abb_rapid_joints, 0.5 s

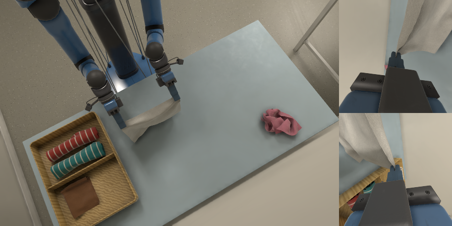R joints -7 2 135 -6 -85 -85, 549 -180 249, 79 -1 -61, 61 -1 79, 2. L joints -24 5 129 -19 -85 -73, 551 85 241, 80 0 -60, -60 0 -80, 2. Torso joints 674. Base. Camera 932 -107 1318, -29 12 -95, 49 87 -4
T_ROB_R: MoveAbsJ [-7.2,2.3,134.8,-6.2,-84.8,-84.7], vmax, fine, tool0;
T_ROB_R: g_MoveTo 1.9;
T_ROB_L: MoveAbsJ [-23.9,5.1,129.4,-19.0,-84.6,-73.4], vmax, fine, tool0;
T_ROB_L: g_MoveTo 1.9;
Set_torso [673.9];
Set_base [0.0,0.0,0.0];

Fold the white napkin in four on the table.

T_ROB_R: MoveAbsJ [-5.6,7.4,118.5,-4.7,-74.9,-85.4], vmax, fine, tool0;
T_ROB_R: g_MoveTo 4.6;
T_ROB_L: MoveAbsJ [-19.6,10.1,113.5,-15.6,-74.6,-73.1], vmax, fine, tool0;
T_ROB_L: g_MoveTo 3.4;
Set_base [0.0,-0.1,0.0];
